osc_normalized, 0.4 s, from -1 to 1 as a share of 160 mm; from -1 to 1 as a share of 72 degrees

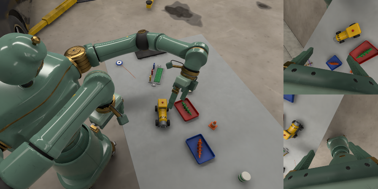R 418 49 252, 0 0 -100, -5 -100 0, 110. L 580 288 193, -6 -47 -88, 19 86 -48, 110. Camera 670 -154 825, -30 51 -80, 88 48 -3

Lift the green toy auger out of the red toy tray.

[0.000, 0.000, 0.000, 0.000, 0.000, 0.000, -1.00, 0.045, 0.416, -0.030, 0.209, -0.106, -0.188, -1.00]
